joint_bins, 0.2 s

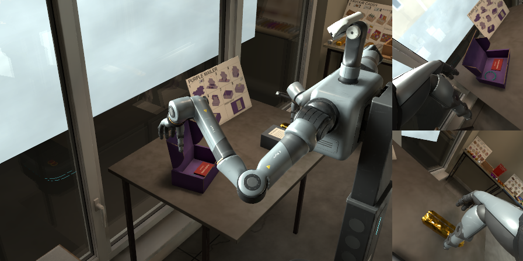R joints 19 88 -61 124 36 -85 144, 410 -444 97, 1 0 -100, 8 -100 0, 89, tips 17 -7 124, 28 99 125, 6 98 125, -17 100 121. L joints 10 60 9 116 72 -83 -3, 534 369 320, -2 1 -100, -88 47 2, 93, tips 16 8 123, 29 -102 125, 6 -101 125, -17 -101 121. Torso joints 750. Camera -403 1477 1263, 51 -68 -53, -80 -60 0

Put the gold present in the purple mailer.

127 121 126 122 126 126 131 182 128 133 128 128 123 128 128 124 128 128 124 128 128 128 128 128 128 128 128 247 128 128 128 128 128 128 128 128 128 128 128 128 128
